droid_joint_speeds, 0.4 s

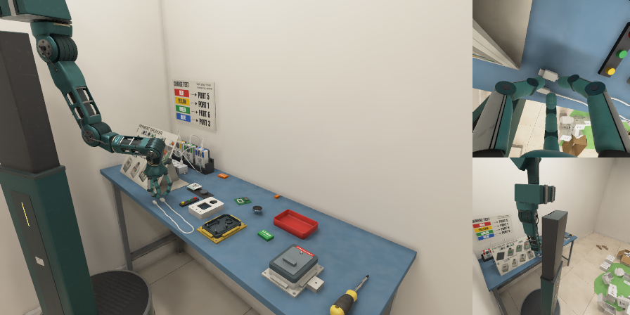R joints 81 13 76 31 -113 49, 191 -319 861, 4 -6 -100, -56 -82 2, 24, tips 0 -20 152, 18 10 152, -17 10 152. Torso joints 824. Base. Camera -652 -1055 1404, 86 38 -33, 40 -92 0

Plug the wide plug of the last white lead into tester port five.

[-0.07, 0.26, -0.58, -0.09, 0.02, -0.19, 0.84, 0.000, 0.000, 0.000, 0.000, 0.000, 0.000, 0.000, 0.000, 0.000, 0.000, 0.000, 0.000, 0.000]
